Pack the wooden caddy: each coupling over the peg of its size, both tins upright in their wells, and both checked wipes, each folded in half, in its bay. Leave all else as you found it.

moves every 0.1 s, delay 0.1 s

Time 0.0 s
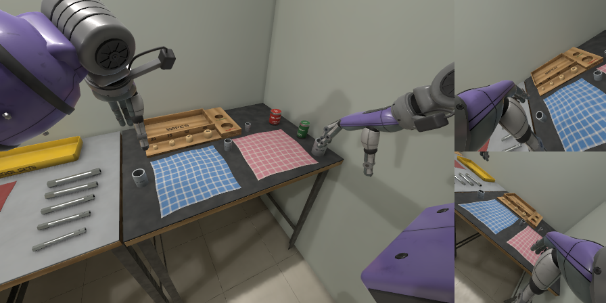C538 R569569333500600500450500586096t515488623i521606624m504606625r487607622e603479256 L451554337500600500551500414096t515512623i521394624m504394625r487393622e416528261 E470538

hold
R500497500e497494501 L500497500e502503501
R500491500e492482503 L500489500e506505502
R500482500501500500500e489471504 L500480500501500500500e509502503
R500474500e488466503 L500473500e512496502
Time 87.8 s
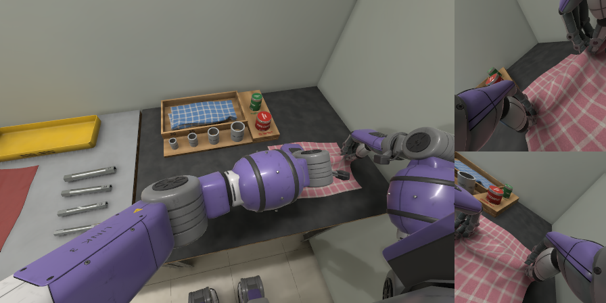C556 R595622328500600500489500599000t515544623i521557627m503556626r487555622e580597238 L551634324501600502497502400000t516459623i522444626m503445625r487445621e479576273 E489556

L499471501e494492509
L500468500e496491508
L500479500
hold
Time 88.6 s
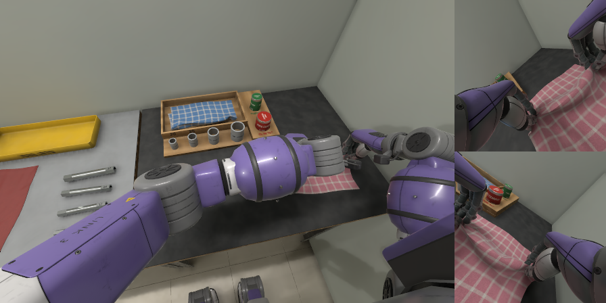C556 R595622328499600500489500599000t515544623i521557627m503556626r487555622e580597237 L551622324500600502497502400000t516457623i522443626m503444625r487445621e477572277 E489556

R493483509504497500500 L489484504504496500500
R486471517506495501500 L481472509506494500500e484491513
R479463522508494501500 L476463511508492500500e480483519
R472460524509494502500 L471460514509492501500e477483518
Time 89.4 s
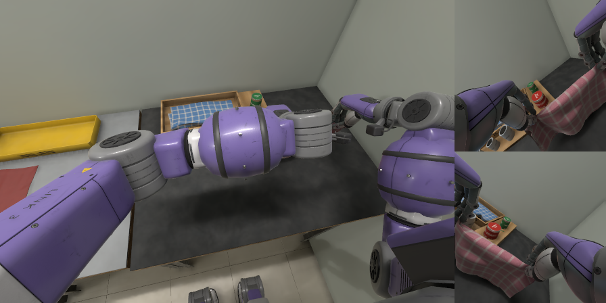C556 R577599342496598518479482596000t515544623i521557627m503556626r487555622e579596249 L531599333498598519512519403000t516457623i522443626m503444625r487445621e462563287 E489556

R453476518506500502500 L453476518506498501500
R453480518506500502500 L453480518505498501500
R452482520506500502500e473502522 L452482521506498501500
R451486522506500501500e470501522 L452486522505498501500
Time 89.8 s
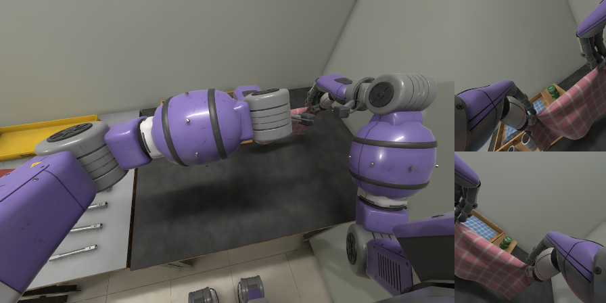C556 R558589350494596526480473594000t515544623i521557627m503556626r487555622e571597258 L512589341497596527514527405000t516457623i522443626m503444625r487445621e446560288 E489556

R451489524505501501500e472499521 L451490523505498501500
R451492525505501501500e483496520 L451493525504498501500
R452496526505500501500e487495519 L452497526504499501500
R453499526505500501500e491493519 L453499527504499501500
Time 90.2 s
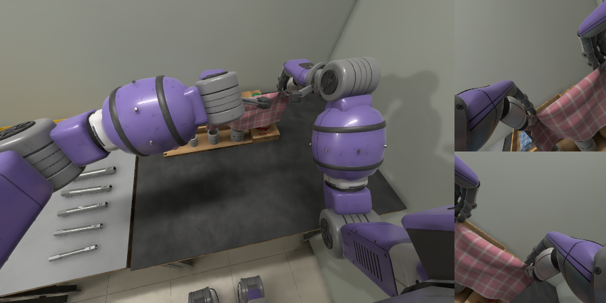C556 R538585360493594533481467592000t515544623i521557627m503556626r487555622e561597267 L493585351495594533516534407000t516457623i522443626m503444625r487445621e430557286 E489556

R451499527504500501500e492490522 L452499528504499501500
R452500526504501501500e492488523 L452499527504498501500
R453501527504500501500e490487524 L452500527504498501500
R455502529504500501500e490485526 L455501529504499500500
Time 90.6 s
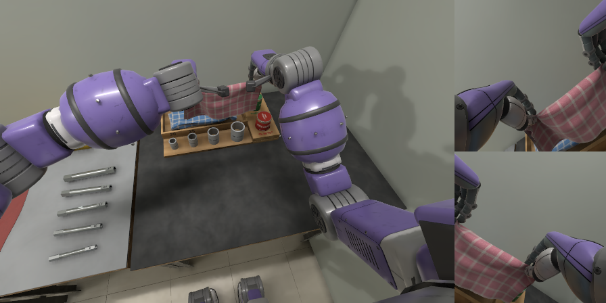C556 R521585370493593537482462591000t515544623i521557627m503556626r487555622e557593276 L475585361493592538517538409000t516457623i522443626m503444625r487445621e417554281 E489556

R458503533504500501500e488482527 L458503533504500500500
R463508538503500501500e489479529 L462508538
R471513543502500501500e491475530 L471512543502500501500
R481520546e492473529 L480518546
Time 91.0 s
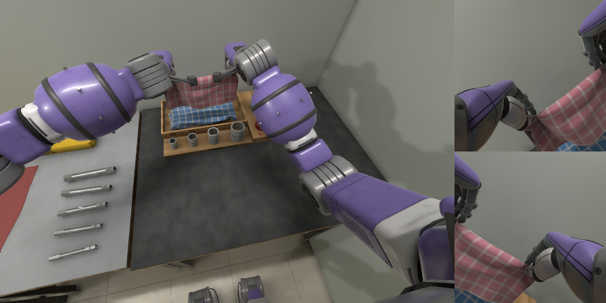C556 R503586383492591542482458589000t515544623i521557627m503556626r487555622e552586288 L458586375492590542517543411000t516457623i522443626m503444625r487445621e412552279 E489556

R488524547501500501500e492472527 L488523546
R493528538e490478519 L493528537
R498530521 L497530521
R500525508 L500524508
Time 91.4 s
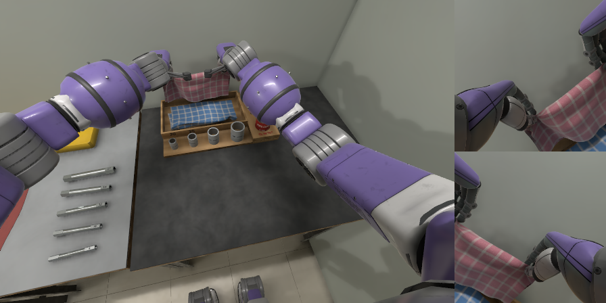C556 R496596402492590542482457588000t515544623i521557627m503556626r487555622e548575298 L451597393491590542517543411000t516457623i522443626m503444625r487445621e421553284 E489556

R501515502 L501514501
hold
hold
L501500500
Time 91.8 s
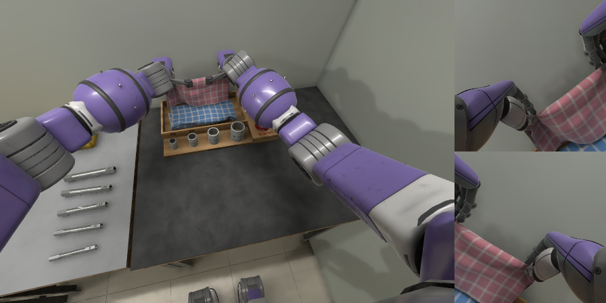C556 R496601403492590543482456588000t515544623i521557627m503556626r487555622e546574299 L451601394491590543517544412000t516457623i522443626m503444625r487445621e426556285 E489556

hold
hold
hold
hold
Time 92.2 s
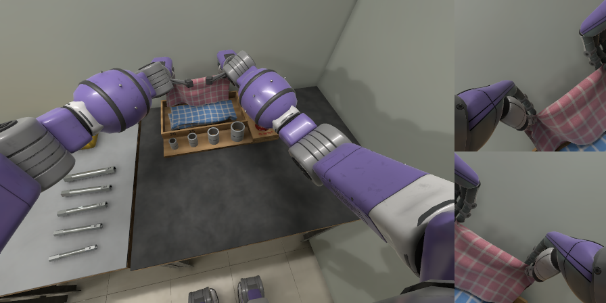C556 R496601403492590543482456588000t515544623i521557627m503556626r487555622e546575299 L451601394491590543517544412000t516457623i522443626m503444625r487445621e426556285 E489556

hold
hold
hold
hold
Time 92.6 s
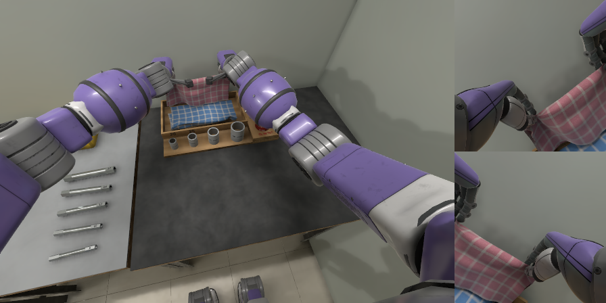C556 R496601403492590543482456588000t515544623i521557627m503556626r487555622e546575298 L451601394491590543517544412000t516457623i522443626m503444625r487445621e426556285 E489556

hold
hold
hold
hold
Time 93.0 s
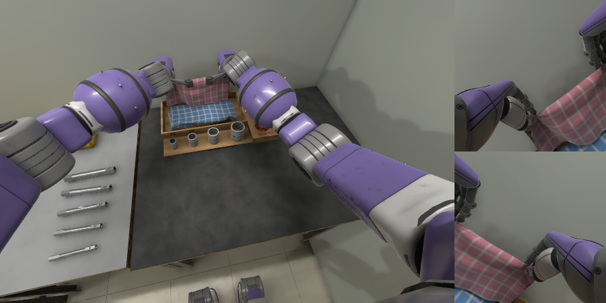C556 R496601403492590543482457588000t515544623i521557627m503556626r487555622e546575298 L451601394491590543517544412000t516457623i522443626m503444625r487445621e426556285 E489556

R501500500 L501501500
R507503500 L507504501
R514508498 L514508498
R515517484 L515516484
R511524468499500500500 L512524468499500499500
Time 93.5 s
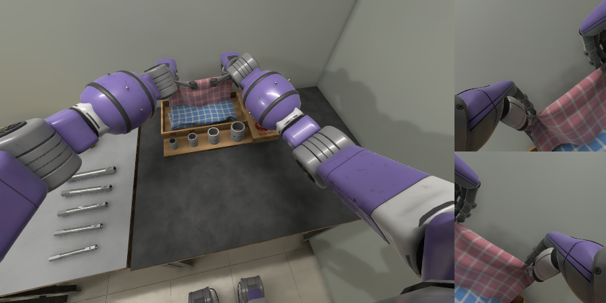C556 R499603403492590543482456588000t515544623i521557627m503556626r487555622e548575298 L453603394491590543517544412000t516457623i522443626m503444625r487445621e428557286 E489556

R508531458496500499500 L507531459497500499500e479518481
R507532460494500498500 L507532460494500498500
R506537467489500498500 L506536467489500498500
R506538474486500497500 L506538473486500497500
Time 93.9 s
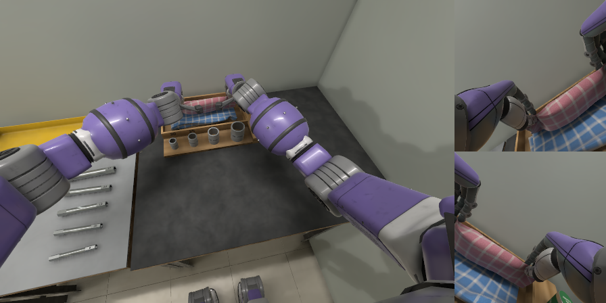C556 R504616387493593537482462591000t515544623i521557627m503556626r487555622e556585287 L458616378493592538518538409000t516457623i522443626m503444625r487445621e421563279 E489556

R503530484486500497500 L504530484486500497500
R501518493489500498500 L501518494489500498500
R500507499493500499500 L500507499493500499500
R500502500
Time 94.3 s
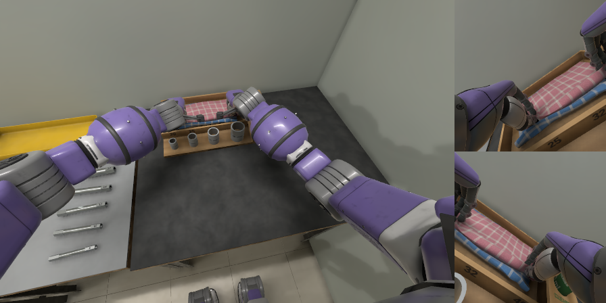C556 R505627380496598521481479596000t515544623i521557627m503556626r487555622e556587286 L459627371496598521519522404000t516457623i522443626m503444625r487445621e422566278 E489556

L500500500
hold
hold
R501501497 L500500497
R502501493 L501501493
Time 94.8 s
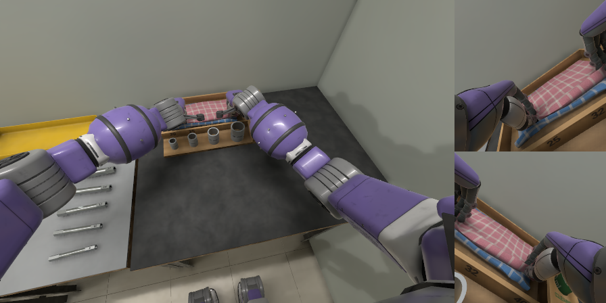C556 R505627380497598519481480596000t515544623i521557627m503556626r487555622e555586286 L459627371496598520519520404000t516457623i522443626m503444625r487445621e423566278 E489556

R502501493e507501497 L501501493
hold
hold
hold
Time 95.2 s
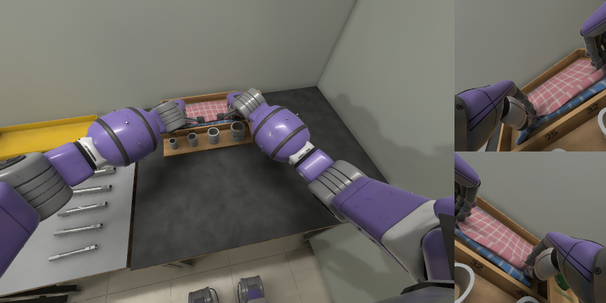C556 R505627378497598519481480596000t515544623i521557627m503556626r487555622e557587285 L460627369496598520519520404000t516457623i522443626m503444625r487445621e422566277 E489556

hold
R500499500t500492501i499499498m501501499r500503500 Lt499508501i499500499m501498500r500496500
R500498500t500484501i499505498m501508499r500508500 L500499500t499516501i499494499m501491500r500491500
R500498500t500477501i499512498m501515499r500508499 L500498500t499522501i499488499m501486500r501491500
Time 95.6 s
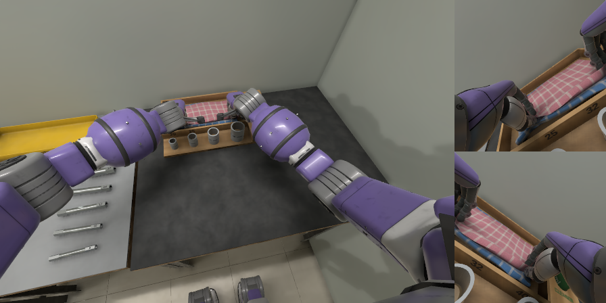C556 R505627378497598519481480596001t515540624i521556625m504556625r487557622e557587285 L460627369496598520519520404002t516460624i521443625m504443625r487443621e422566277 E489556

R500497500t500487500i500511500m500511500r500510500 L500496500t499512500i500490500m500491500r500491500
R500495500t500496500m500505500 L500495500t500503500i500495500
R500492500i501501501 L500492500e496494502
R500486500t500502500m500499500 L500486500r500499500e494491503
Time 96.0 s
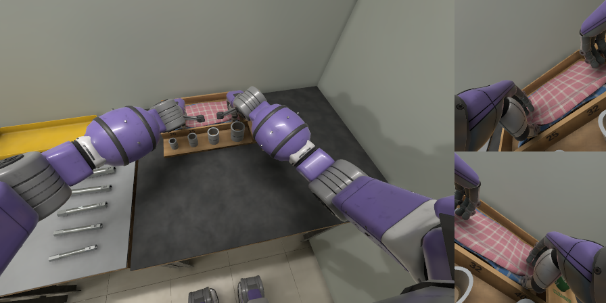C556 R505625378496598520481480596028t515525624i521568625m504568625r487567622e558587285 L460626369496598520519520404028t515475624i521432625m504432625r487433621e421566277 E489556

R500480500 L499480500
R502474498 L496478499500503501500
R505472494 L490480499499506502500
R513472483 L481488499499510503500
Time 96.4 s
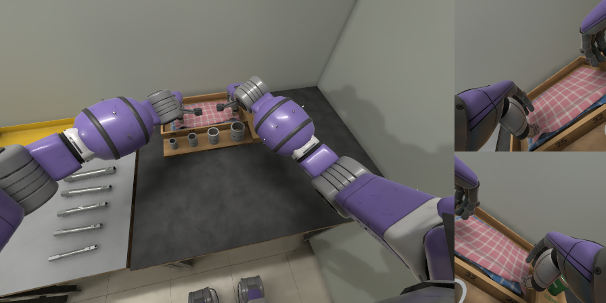C556 R505618378496598520481480596026t515526624i521568625m504567625r487568622e559585287 L459619369496598520517521404027t515474624i521432625m504432625r487432621e418562278 E489556

R522475472499500500500 L474494499498514504500
R529482464498500500500 L470498498498517505500
R532487460 L469498498499517505500
R532490459498500499500 L469499498499517505500e480481492
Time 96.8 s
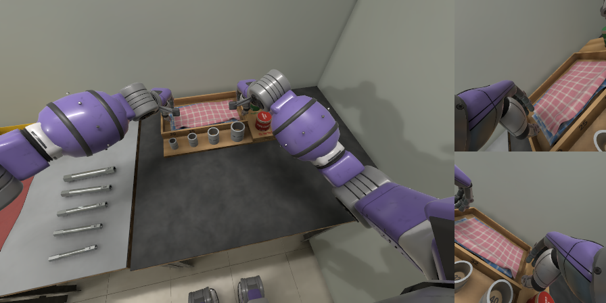C556 R515607366496598519481481596026t515526624i521568625m504567625r487568622e569586282 L448615369494598519495519402027t515474624i521432625m504432625r487432621e409557275 E489556

R533490459498500499500 L469500498498517505500e482479494
R532490460498500500500 L475498499499514504500
R533492459e541491471 L481500499499510503500
R533491458498500500500 L489498500499506502500
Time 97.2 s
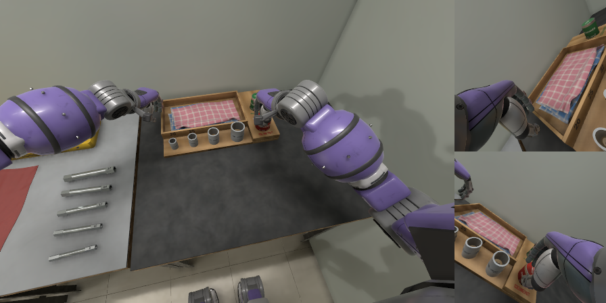C556 R528603349497598517481482597026t515526624i521568625m504567625r487568622e584587270 L437615368491598519473516405027t515474624i521432625m504432625r487432621e402550272 E489556

R532492461
R527493467498500499500
R521494475498500499500
R511497486
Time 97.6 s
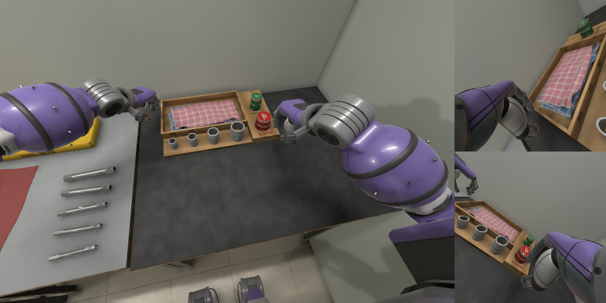C556 R540600334497599516481484597026t515526624i521568625m504567625r487568622e599581258 L435615368491598519470515406027t515474624i521432625m504432625r487432621e401548272 E489556

hold
hold
hold
Lt504498500i501496501m500499500
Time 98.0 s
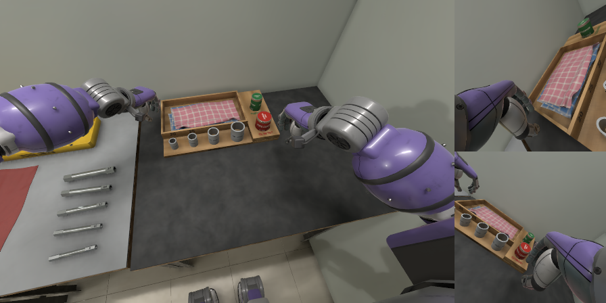C556 R541599332497599515481485597026t515526624i521568625m504567625r487568622e603579255 L435615368491598519470515406027t515474624i521432625m504432625r487432621e401548272 E489556

Lt527487497i501481501m500488503r500494501
Lt546467485i503450491m499458503r498473502
Lt545450469i504440480m500430487r497445493
Lt520442458i504452476m500435476r496436478
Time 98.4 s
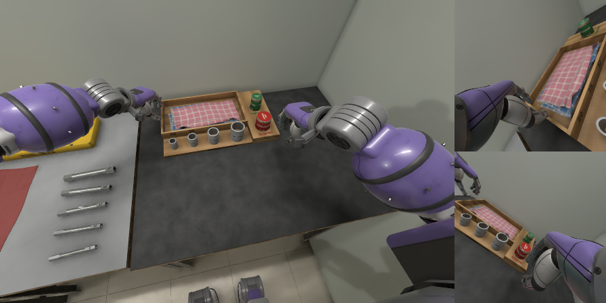C556 R541599332497599515481485597026t515526624i521568625m504567625r487568622e603579255 L435615368491598519470515406038t553453617i523396623m504403630r486414624e401548272 E489556

Lt496453462i503474480m501463479r497457479
Lt487473478i501489489r499481486
Lt493491492i501497497m500499499r500496496
Lt497503505i501505505m500522514r501509507
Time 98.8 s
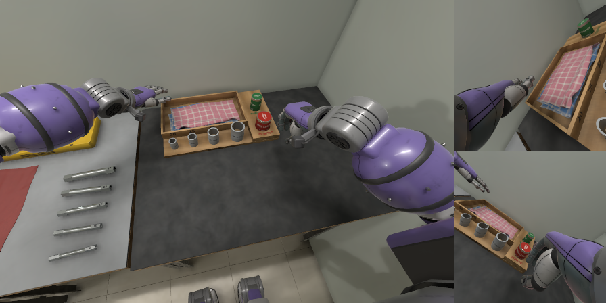C556 R541599332497599515481485597026t515526624i521568625m504567625r487568622e603579255 L435615368491598519470515406029t561400575i526359600m504352607r483360603e401548272 E489556

Lt494511513i502519516m500578514r503555519
Lt485517517i502525518m501603475r506595493
Lt478519515i502519513m501576441r506586452
Lt481513508r503543439
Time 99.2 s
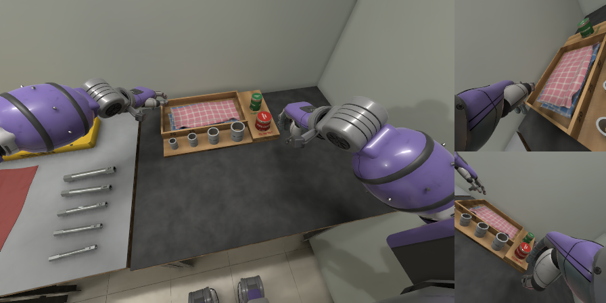C556 R541599332497599515481485597026t515526624i521568625m504567625r487568622e603579255 L435615368491598519470515406000t548412590i529380616m505449605r488440611e401548272 E489556

Lt489504499i500507504m500502476
Lt495502500i499506503m500500494
Lt499502500m500500497
L501501500499498501500
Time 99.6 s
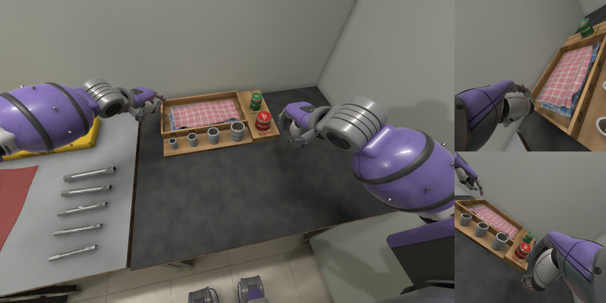C556 R541599332497599515481485597026t515526624i521568625m504567625r487568622e603579255 L435615368491598519470515406000t532420593i529389621m505460565r490462559e401548272 E489556

L503501500497494502500
L507502500495490503500
L509503500492487503500
L509504500491485504500
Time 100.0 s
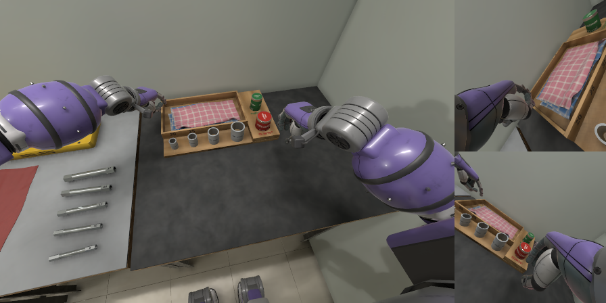C556 R541599332498599515481485597026t515526624i521568625m504567625r487568622e603579255 L436616367486598512479509403000t533422594i528390622m505460564r490462559e403549274 E489556

L509504500491484504500
L509507500491484505500
L508512500492486504500
L506519500494490503500
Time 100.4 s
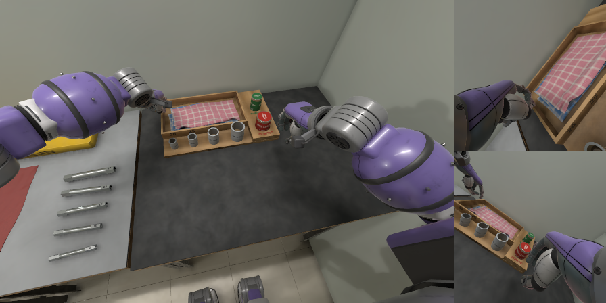C556 R541599332498599515481485597026t515526624i521568625m504567625r487568622e603579255 L440618367480598496501496400000t533422594i528390622m505460564r490462559e412549280 E489556

L502527499
L500527499
L500521500
L500512501
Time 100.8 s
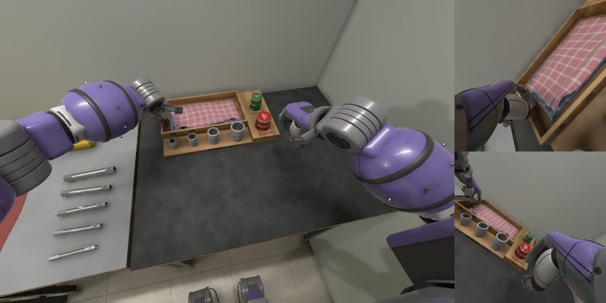C556 R541599332498599515481485597026t515526624i521568625m504567625r487568622e603579255 L441628366479597491507492401000t533422594i528390622m505460564r490462559e419554283 E489556

L500506500
hold
Li501500500
hold
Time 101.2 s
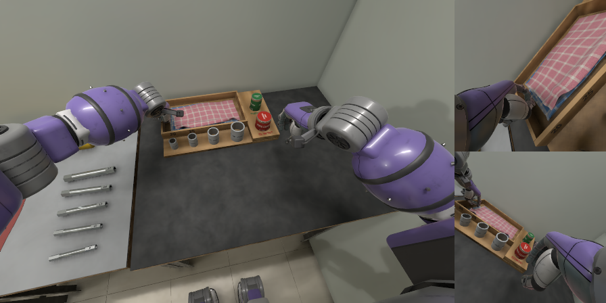C556 R541599332497599515481485597026t515526624i521568625m504567625r487568622e603579255 L441630367479597491507493401000t533422594i528390621m505460564r490462559e420556283 E489556

L500501501
L500501503
L499502506
L498502510
L497502512
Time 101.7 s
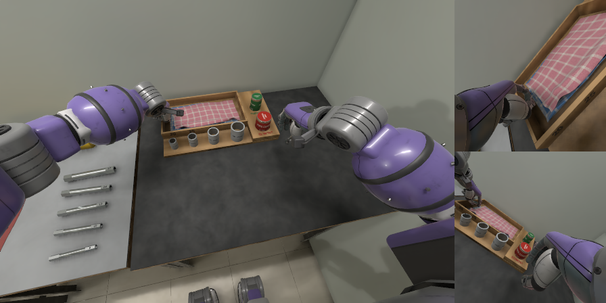C556 R541599332497599515481485597026t515526624i521568625m504567625r487568622e603579255 L440630368479597492507493401000t533422594i529390621m505460564r490462559e422556283 E489556

L496501514i501501500
L496501514
L496502513
L497502510
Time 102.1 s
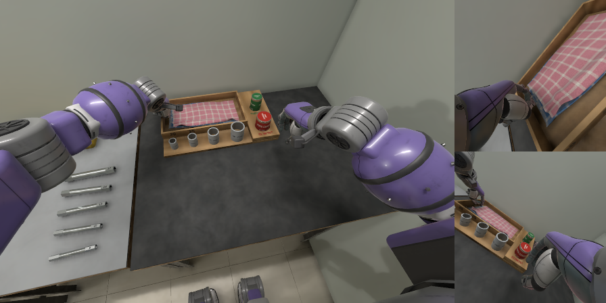C556 R541599332498599515481485597026t515526624i521568625m504567625r487568622e603579255 L439630373479597492507493400000t533422594i529391622m505460564r490462559e427556286 E489556

hold
R500500500 Li500499499
L499502500
hold
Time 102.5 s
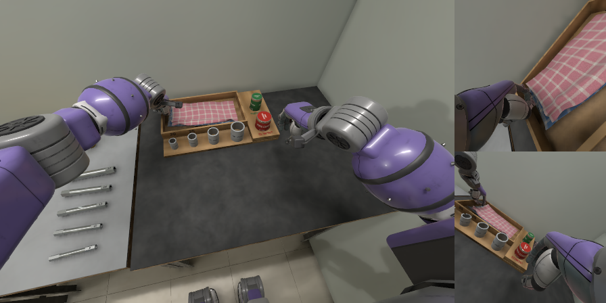C556 R541599332497599515481485597026t515526624i521568625m504567625r487568622e603579255 L439630376479597492507493400000t533422594i529391621m505460564r490462559e431555287 E489556

hold
L499490498i500499500e492492502
L499480496498499500500e484486500
L500474491496499500500
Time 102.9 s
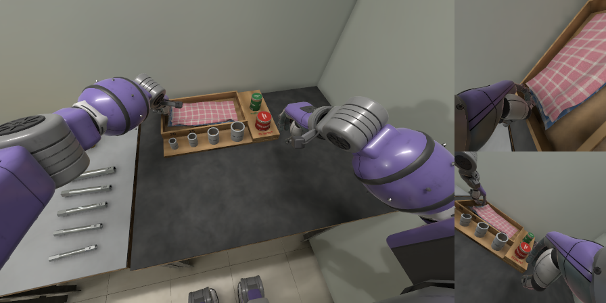C556 R541599332497599515481485597026t515526624i521568625m504567625r487568622e603579255 L438629376479597491507493401000t533422594i529390621m505460564r490462559e430555287 E489556

L504477483492500499500i499501501
L506478476488500498500
L507482471485500497500
L506487473486500498500
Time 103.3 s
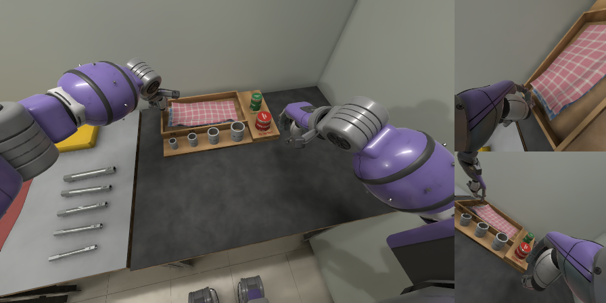C556 R542599332497599515481485597026t515526624i521568625m504567625r487568622e603579255 L440619369480596482508483402000t533422594i529390621m505460564r490462559e423549287 E489556

L505490479488500498500
L502494488
hold
hold
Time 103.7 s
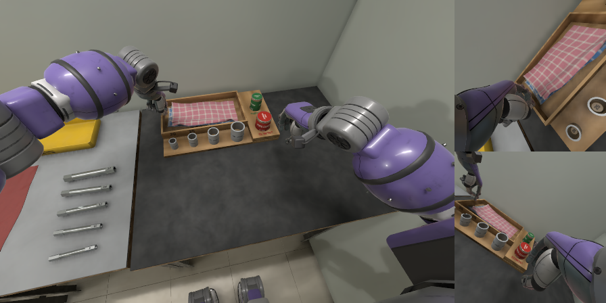C556 R542599332497599515481485597026t515526624i521568625m504567625r487568622e603579255 L442615360482593468507469405000t533422594i528390622m505460564r490462559e419546286 E489556

hold
L499493492503498499500
L497485481506497498500
L494477469510496497500e453490472
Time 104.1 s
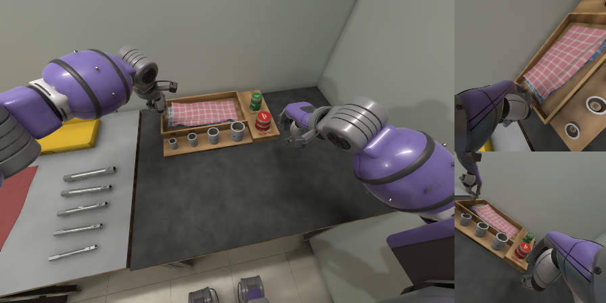C556 R542599332497599515481485597026t515526624i521568625m504567625r487568622e603579255 L442614359483593469508469405000t533422594i528390622m505460564r490462559e417546285 E489556

L494474460513496496500e450489464
L494476454514496495500e451492457
L494482451514496495500e458497454
L494490447513496496500e463501452
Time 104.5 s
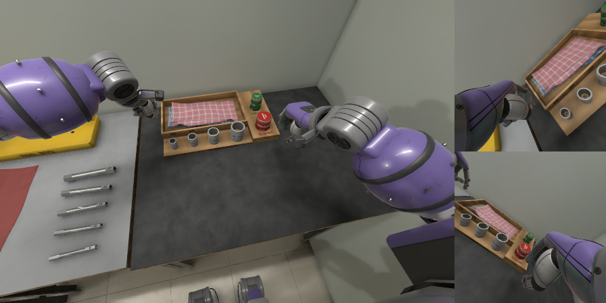C556 R542599332497599515481485597026t515526624i521568625m504567625r487568622e603579255 L440604345489598485512486402000t533422594i528390622m505460564r490462559e398543271 E489556

L494493447513496497500e469501453
L495495447512497497500
L495496450512497497500
L495496459510498497500
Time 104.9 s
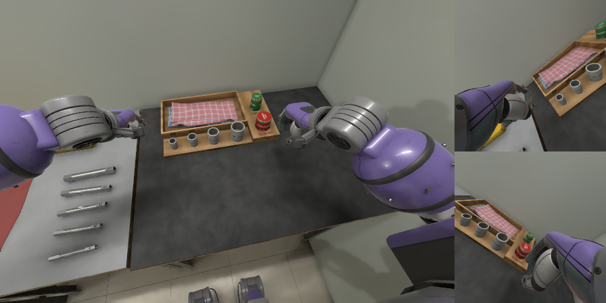C556 R542599332497599515481485597026t515526624i521568625m504567625r487568622e603579255 L437601324494600504516505401000t533422594i528390622m505460564r490462559e385543252 E489556

L497498469507498498500
L498499482
hold
L500501500500500500500
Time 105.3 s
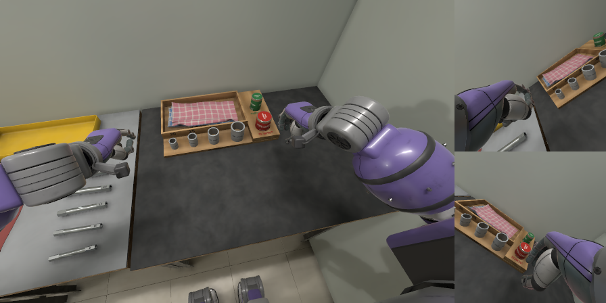C556 R542599332497599515481485597026t515526624i521568625m504567625r487568622e603579255 L436599312497599515520515403000t533422594i528390622m505460564r490462559e380543239 E489556

hold
hold
hold
hold
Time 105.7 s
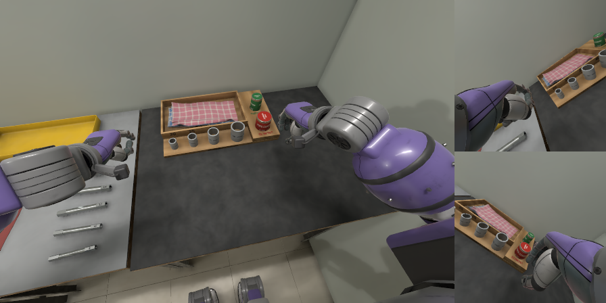C556 R542599332497599515481485597026t515526624i521568625m504567625r487568622e603579255 L436599311497599515520515403000t533422594i528390622m505460564r490462559e380543238 E489556

hold
hold
hold
hold
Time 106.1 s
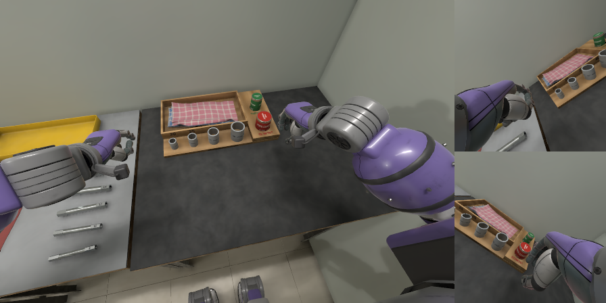C556 R542599332497599515481485597026t515526624i521568625m504567625r487568622e603579255 L436599311497599515520515403000t533422594i528390622m505460564r490462559e380543238 E489556

hold
hold
hold
hold
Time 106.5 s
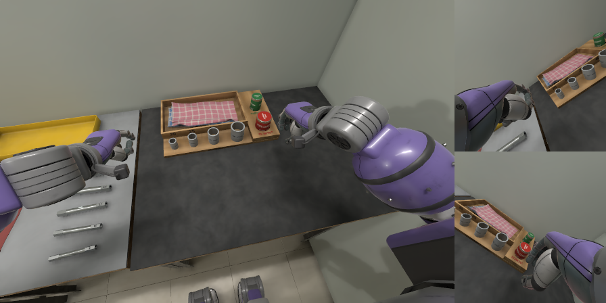C556 R542599332497599515481485597026t515526624i521568625m504567625r487568622e603579255 L436599311497599515520515403000t533422594i528390622m505460564r490462559e380543238 E489556

done
